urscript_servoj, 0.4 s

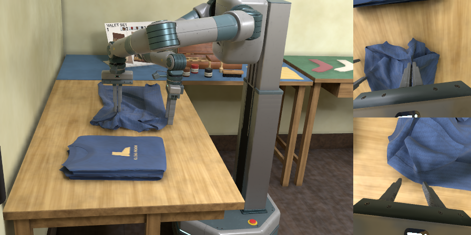R joints 65 -8 -96 104 61 -96 114, 368 175 26, 7 0 -100, -3 -100 0, 72. L joints 89 33 -109 101 85 -71 -24, 595 167 72, 0 0 -100, 100 -5 0, 4. Torso joints 745. Base. Camera 638 1857 710, -17 -91 -37, -99 16 5
servoj([1.1294, -0.1417, -1.6814, 1.8187, 1.0655, -1.6693, 1.9911]) # right
rq_move(111) # right
servoj([1.5618, 0.5825, -1.9074, 1.7672, 1.4896, -1.2383, -0.4199]) # left
rq_move(247) # left
set_torso([0.745])
set_base([0.000, 0.000, 0.0000])

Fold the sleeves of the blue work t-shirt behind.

servoj([1.2090, -0.1713, -1.6492, 1.8762, 1.1212, -1.7293, 1.9144]) # right
rq_move(132) # right
servoj([1.5552, 0.5807, -1.9088, 1.7624, 1.4847, -1.2341, -0.4209]) # left
rq_move(255) # left
